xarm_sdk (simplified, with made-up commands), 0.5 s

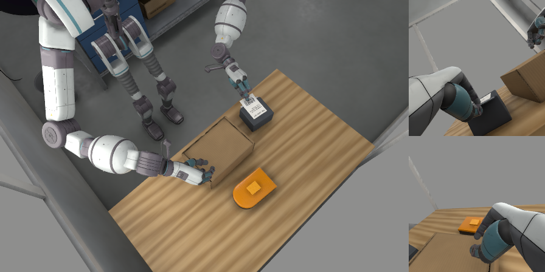R 770 -159 154, 2 71 -71, 100 0 3, 5, tips 22 40 153, 24 76 155, 9 54 93. L 628 220 85, 74 -13 -66, -65 10 -75, 0, tips 22 -49 153, 24 -70 155, 9 -54 82. Base. Camera 1055 -359 1287, -32 23 -92, 68 73 -5
right.set_servo_cartesian([770.1, -159.0, 153.9, 177.5, -45.0, 91.7])
right.set_gripper_position(38)
right.move_thumb(21.6, 39.6, 153.0)
right.move_index(23.5, 76.4, 155.2)
right.move_middle(8.6, 54.3, 92.7)
left.set_servo_cartesian([627.9, 219.9, 84.9, -131.3, -0.3, -99.5])
left.set_gripper_position(0)
left.move_thumb(21.5, -48.9, 153.1)
left.move_index(24.3, -70.2, 155.0)
left.move_middle(9.0, -54.4, 82.0)
base.move(0.0, 0.0, 0.0)

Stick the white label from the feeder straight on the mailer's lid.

right.set_servo_cartesian([770.0, -159.1, 153.9, 177.5, -45.0, 91.7])
right.set_gripper_position(41)
right.move_thumb(21.5, 39.4, 153.4)
right.move_index(23.4, 76.7, 155.2)
right.move_middle(9.1, 54.2, 92.9)
left.set_servo_cartesian([611.0, 223.1, 114.0, -131.4, -0.3, -99.5])
left.move_thumb(21.5, -53.5, 151.1)
left.move_index(25.3, -63.5, 152.9)
left.move_middle(9.0, -54.3, 81.7)
base.move(0.0, 0.1, 0.0)
